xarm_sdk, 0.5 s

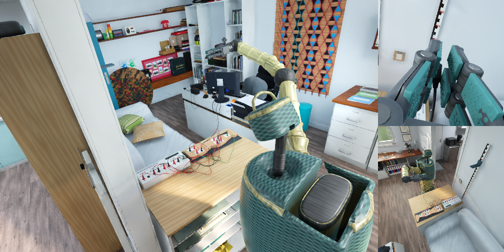R 822 -449 1659, 30 95 -8, 95 -30 0, 11. Base. Camera -257 654 1954, 69 -54 -48, -66 -74 -13
arm.set_servo_cartesian([822.3, -449.2, 1659.5, 177.4, -85.3, 75.0])
arm.set_gripper_position(83)
base.move(0.0, 0.0, 0.0)

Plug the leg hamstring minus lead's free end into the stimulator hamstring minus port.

arm.set_servo_cartesian([821.9, -449.3, 1659.8, 177.4, -85.3, 75.0])
arm.set_gripper_position(0)
base.move(0.1, 0.0, 0.0)
